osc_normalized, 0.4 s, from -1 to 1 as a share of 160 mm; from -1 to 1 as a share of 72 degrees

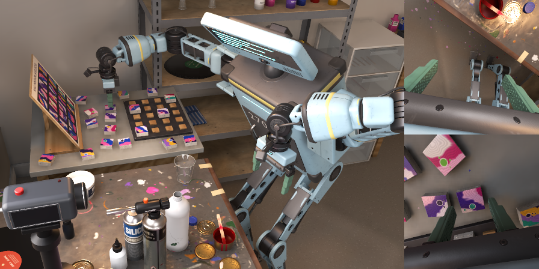R 402 -666 52, 0 0 -100, -40 -92 0, 56. L 324 218 212, 0 -2 -100, 0 -100 2, 110. Base. Camera 1082 816 1026, -52 -63 -58, -80 60 5

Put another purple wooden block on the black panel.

[0.008, 0.005, -0.072, 0.000, 0.000, 0.000, -0.02, 0.000, 0.000, 0.000, 0.000, 0.000, 0.000, -1.00, 0.000, 0.000, 0.000]
